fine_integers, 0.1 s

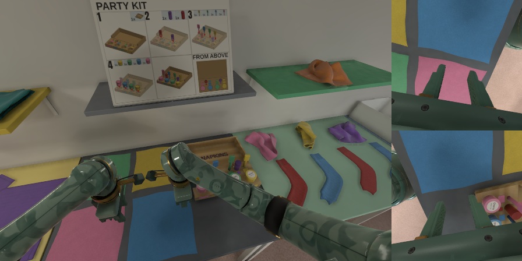R 368 -26 177, 1 0 -100, 100 0 1, 41. L 365 173 174, -1 0 -100, -100 0 1, 40. Base. Head -12 42. Camera 116 -18 709, 73 -16 -67, -21 -98 0
36846,-2613,17705,22144,22203,113,4140,36528,17265,17429,22210,-22163,-113,3975,0,0,0,-2107,7334

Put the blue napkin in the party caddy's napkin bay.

36880,-2605,17267,22162,22183,118,4140,36562,17274,16990,22212,-22149,-105,3975,-7,-1,0,-2107,7332
